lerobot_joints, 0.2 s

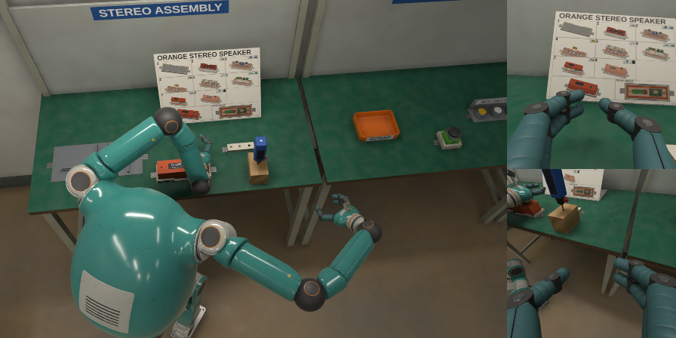R joints 144 132 -123 89 148 -71 6, 428 -506 129, 47 66 -58, 82 -57 0, 62, tips 0 -40 145, 12 39 147, -12 39 147. L joints 148 5 -131 111 -110 107 78, 513 65 84, 84 53 -9, 53 -85 0, 20, tips 0 19 145, 12 -18 146, -12 -18 146. Torso joints 345. Base. Camera -384 -491 1591, 49 17 -86, 40 -91 5
{"right_j1.pos": 144.0, "right_j2.pos": 132.4, "right_j3.pos": -123.0, "right_j4.pos": 88.8, "right_j5.pos": 148.5, "right_j6.pos": -71.1, "right_j7.pos": 6.1, "right_grip.pos": 49, "right_thumb_x.pos": 0.0, "right_thumb_y.pos": -39.9, "right_thumb_z.pos": 145.2, "right_index_x.pos": 11.5, "right_index_y.pos": 39.0, "right_index_z.pos": 146.5, "right_middle_x.pos": -11.5, "right_middle_y.pos": 38.9, "right_middle_z.pos": 146.5, "left_j1.pos": 148.2, "left_j2.pos": 5.0, "left_j3.pos": -130.9, "left_j4.pos": 110.5, "left_j5.pos": -110.2, "left_j6.pos": 107.0, "left_j7.pos": 77.9, "left_grip.pos": 16, "left_thumb_x.pos": 0.0, "left_thumb_y.pos": 18.9, "left_thumb_z.pos": 145.4, "left_index_x.pos": 11.5, "left_index_y.pos": -17.8, "left_index_z.pos": 146.3, "left_middle_x.pos": -11.5, "left_middle_y.pos": -18.1, "left_middle_z.pos": 146.4, "t1.pos": 345.3, "forward.pos": 0.0, "left.pos": 0.0, "turn_left.pos": 0.0}

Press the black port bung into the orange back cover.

{"right_j1.pos": 144.0, "right_j2.pos": 132.5, "right_j3.pos": -123.0, "right_j4.pos": 88.8, "right_j5.pos": 148.5, "right_j6.pos": -71.1, "right_j7.pos": 6.1, "right_grip.pos": 49, "right_thumb_x.pos": 0.0, "right_thumb_y.pos": -40.1, "right_thumb_z.pos": 145.2, "right_index_x.pos": 11.5, "right_index_y.pos": 38.9, "right_index_z.pos": 146.5, "right_middle_x.pos": -11.5, "right_middle_y.pos": 38.8, "right_middle_z.pos": 146.5, "left_j1.pos": 149.9, "left_j2.pos": 5.3, "left_j3.pos": -129.2, "left_j4.pos": 112.1, "left_j5.pos": -109.1, "left_j6.pos": 107.8, "left_j7.pos": 77.6, "left_grip.pos": 16, "left_thumb_x.pos": 0.0, "left_thumb_y.pos": 18.7, "left_thumb_z.pos": 145.6, "left_index_x.pos": 11.5, "left_index_y.pos": -18.1, "left_index_z.pos": 146.4, "left_middle_x.pos": -11.5, "left_middle_y.pos": -18.5, "left_middle_z.pos": 146.1, "t1.pos": 345.4, "forward.pos": 0.1, "left.pos": 0.0, "turn_left.pos": 0.0}
